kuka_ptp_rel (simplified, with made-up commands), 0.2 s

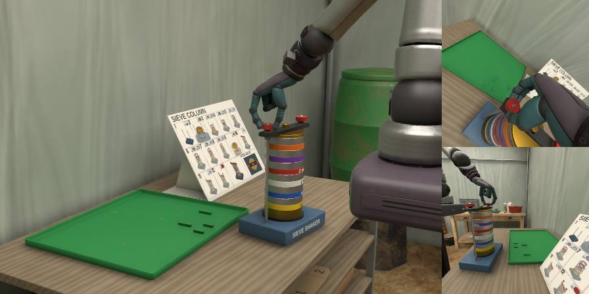R joints 79 13 53 124 28 18 -55, 438 -140 304, 0 0 -100, 100 1 0, 24, tips 15 27 124, 24 66 125, 6 66 125, -10 42 56, -22 41 51. Torso joints 785. Base. Camera -113 1058 551, 48 -85 -23, -87 -50 0

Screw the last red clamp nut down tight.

PTP_REL {A1 -10.63, A2 -2.78, A3 -9.34, A4 1.15, A5 -7.35, A6 -2.73, A7 15.61}
GRIP(8.7)
SET_thumb({thumb_x -0.1, thumb_y -1.0, thumb_z 0.7})
